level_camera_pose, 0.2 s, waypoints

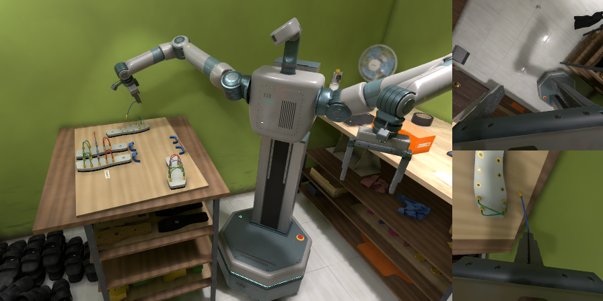R -504 663 1692, 9 84 54, -57 -40 72, 2. L 451 514 721, 0 100 0, -91 0 42, 128. Base. Camera 833, 2 51 86, 100 -4 0
R374666673509584554443460572002 L613628430500600500409500542128 B500500500

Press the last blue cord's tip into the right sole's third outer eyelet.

R373663668499583555459449576000 L613629430
